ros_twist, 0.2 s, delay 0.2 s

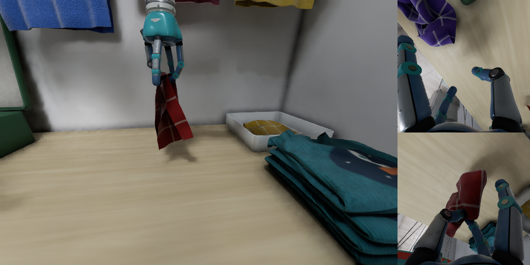R 532 -124 1023, 0 0 -100, -47 -88 0, 0, tips 0 -3 121, 76 0 122, 0 9 121, -75 0 122. L 443 291 971, 1 0 -100, 100 0 1, 44, tips 0 29 123, 96 0 108, 0 -28 123, -96 0 108. Base. Head -25 22. Camera 161 -39 1033, 84 -39 -38, -42 -91 0

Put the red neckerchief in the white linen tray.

right_twist: {linear: {x: 0.017, y: -0.027, z: 0.003}, angular: {x: -0.01, y: 0.00, z: -0.58}}
right_gripper: {position: 0.000}
right_thumb: {thumb_x: 0.000, thumb_y: 0.000, thumb_z: 0.000}
right_index: {index_x: 0.000, index_y: 0.000, index_z: 0.000}
right_middle: {middle_x: 0.000, middle_y: 0.000, middle_z: 0.000}
right_ring: {ring_x: 0.000, ring_y: 0.000, ring_z: 0.000}
left_twist: {linear: {x: 0.000, y: 0.000, z: 0.000}, angular: {x: 0.00, y: 0.00, z: 0.00}}
left_gripper: {position: 0.044}
left_thumb: {thumb_x: 0.000, thumb_y: 0.000, thumb_z: 0.000}
left_index: {index_x: 0.000, index_y: 0.000, index_z: 0.000}
left_middle: {middle_x: 0.000, middle_y: 0.000, middle_z: 0.000}
left_ring: {ring_x: 0.000, ring_y: 0.000, ring_z: 0.000}
cmd_vel: {linear: {x: 0.000, y: 0.000}, angular: {z: 0.00}}
head: {pan: 0.00, tilt: 0.00}
